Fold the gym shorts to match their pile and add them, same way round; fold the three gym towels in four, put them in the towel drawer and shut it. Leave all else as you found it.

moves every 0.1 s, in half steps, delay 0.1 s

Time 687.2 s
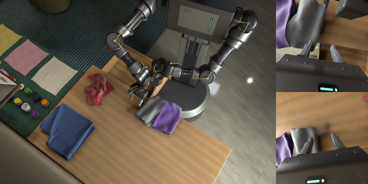C563 R489900445475592468421500561059e462800494 L512902468471585456420503559060e600854471

B447500499
B454500499
L497504493502500499500 B467500500
B482500500
hold
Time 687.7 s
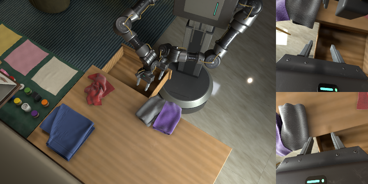C563 R497899466475591468421500561059e470800514 L521902488470584455420503559060e609854491

hold
hold
hold
hold
hold
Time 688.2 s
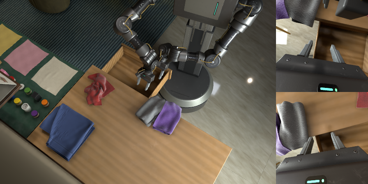C563 R497900465475591468421500561059e470800514 L520902488471585456420503559060e608854491

hold
hold
hold
hold
R503498503497504497500 L514500491497502499500
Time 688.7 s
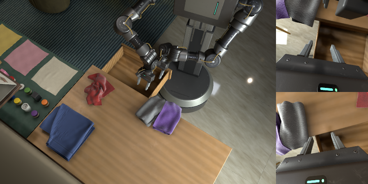C563 R497900465475591468421500561059e470800514 L520902488471585456420503559060e608854491

R506500504492508495503 L528500479495506498503
R510502503486512490500 L544502464492508497500
R512502504482516487504 L555504453492510495500
R515502507480520486500 L564506444489512493500
R517502506477522485500 L568506442488514492503
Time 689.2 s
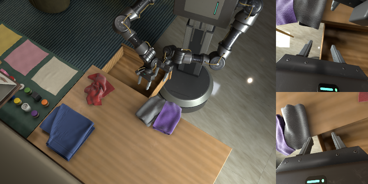C563 R499900466478589459429515569063e467803519 L532903478470583452425510565063e620856483

R517504506477522483500 L568506442488516492500
R519504504477522483504 L565506445488514492500
R519506504477522483500 L559506448486514492500
R519506504477522483500 L554506452486514492503
R519504504477522483500 L548506456486516492500e534458442
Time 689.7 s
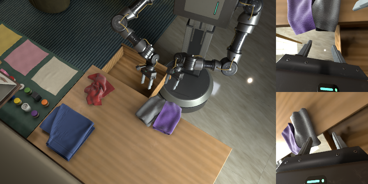C563 R504901467481582447446537576067e463811527 L547904465469579447434522572069e635852470

R519504504477520483503 L540508464486516492500e522454445
R519506504477520485500 L532508471486516490500e509452450
R519506504480518486500 L523508476485518489500e498450456
R520506503482514487500 L518506480481522488500e487442456
R522506502485512489500 L516506481479524489503e477438457
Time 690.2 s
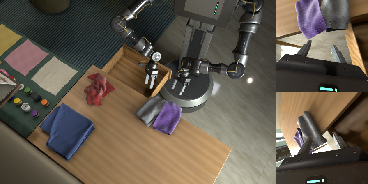C563 R508903468481574435466557575070e462817531 L555906457466574442448537577069e637838457

R523508500486512490500 L516508481478526487500e469436463
R523508500486514490500e526516477 L514508482480526486500e461438472
R523510500486514490500e529524480 L514508482480526486500
R522512500486512490503e533530481 L513508484478526487500
R523510500486512490500e539532479 L513508484477526485500
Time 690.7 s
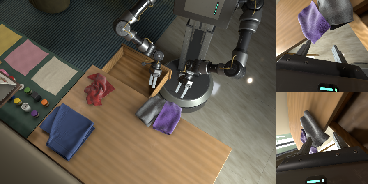C563 R514905469479567429480569570070e469822526 L559908452460566436472557577072e625821450

R525510499486512490500e543532477 L512508487478524487500
R520510497488512492500e540530481 L509508490483520489500
R516508496492508495500e535524485 L506508493488516492500e474486506
R515506499492508495500e530522489 L503510497490514491500e522514496
R515504499492508495500e531522490 L503506497488514492503e561542492
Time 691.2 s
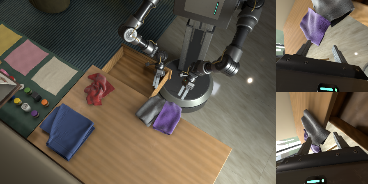C563 R519908468477561424491576564073e478829522 L561910449454560435492571570072e618815450

R518508497492506495500e531526492 L507506495489514493500e578562498
R518508495492506495500e532528494 L509504490487514494500e567560507
R516508498492508495500e533528496 L507502491485514495500e541546512
R517512500492510495500e541536501 L503504492482518492500e527538513
R523514498488512492500e548548508 L502508493479524489500e523536515
